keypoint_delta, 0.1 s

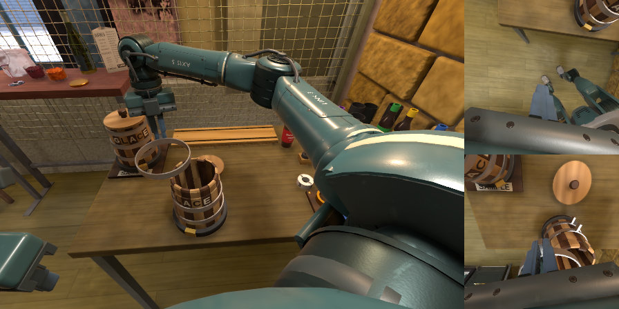R -194 333 457, 4 99 -12, 95 0 32, 7. L -263 326 101, 3 99 11, 100 -3 -3, 0. Base. Head -43 41. Camera 1425, 0 66 75, 100 0 0

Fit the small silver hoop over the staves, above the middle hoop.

R550500503496500504486500488 L539504538500500504500500507 B500500500 E501500
